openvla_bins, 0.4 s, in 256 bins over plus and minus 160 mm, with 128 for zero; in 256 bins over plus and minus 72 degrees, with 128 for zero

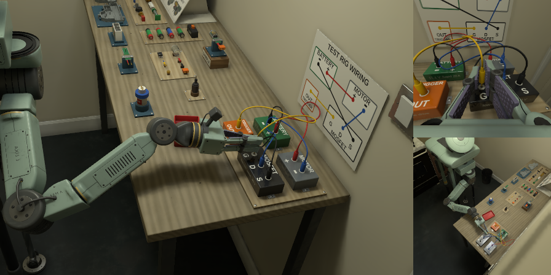R 122 11 1137, 95 11 29, 16 63 -76, 10. Base. Camera 811, 9 -76 -64

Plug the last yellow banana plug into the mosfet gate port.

127 136 135 128 127 128 1 128 128 128
